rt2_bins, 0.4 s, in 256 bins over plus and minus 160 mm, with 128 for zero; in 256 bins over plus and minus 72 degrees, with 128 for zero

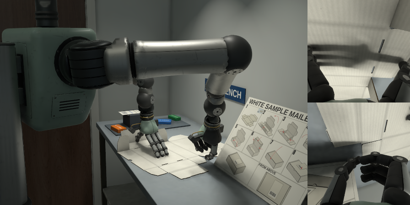R 606 -141 921, 20 29 -94, 9 95 31, 0, tips 0 0 145, 23 11 108, 0 12 109, -23 11 108. L 534 137 882, 9 1 -100, 9 100 2, 126, tips 0 102 125, 23 -104 127, 0 -103 128, -23 -102 129. Base. Camera -304 -949 1391, 61 77 -21, 78 -62 0

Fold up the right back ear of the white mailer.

0 128 129 114 128 128 129 254 128 128 128 128 128 128 128 128 128 128 128 128 127 128 115 128 128 128 0 128 128 128 128 128 128 128 129 128 128 128 128 128 128 128
